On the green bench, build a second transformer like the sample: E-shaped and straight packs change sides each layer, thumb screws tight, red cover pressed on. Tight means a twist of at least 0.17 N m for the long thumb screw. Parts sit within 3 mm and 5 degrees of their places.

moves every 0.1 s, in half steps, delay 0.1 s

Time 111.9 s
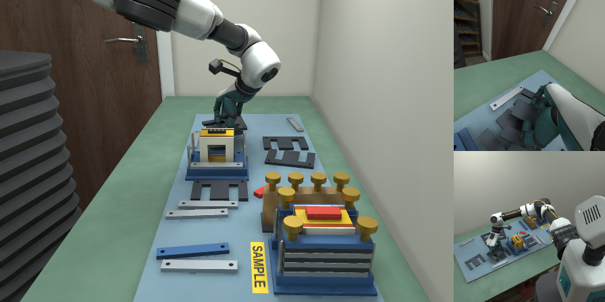C524 R497587479477597491462499592020t517523607i517571608m506545563r489543556l478542551e470503412

B472479534
B475481531
B477482528
B480485524
B484488520
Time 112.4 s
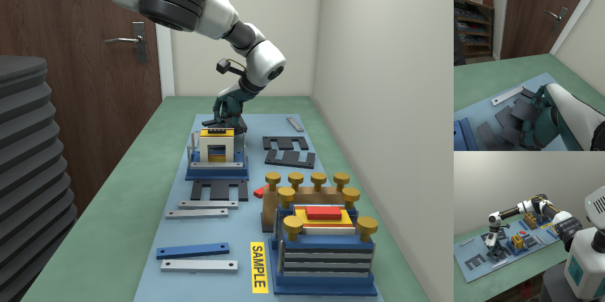C524 R498587479478597489451499587020t517523607i517571608m506545563r489543556l478542551e480503409

B487490517
B490492513
B493495508
hold
hold
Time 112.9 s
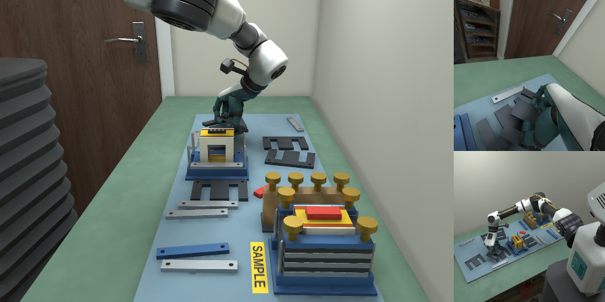C524 R499587479479597487447499585020t517523607i517571608m506545563r489543556l478542551e484503409

hold
hold
hold
hold
R497492491500486500500
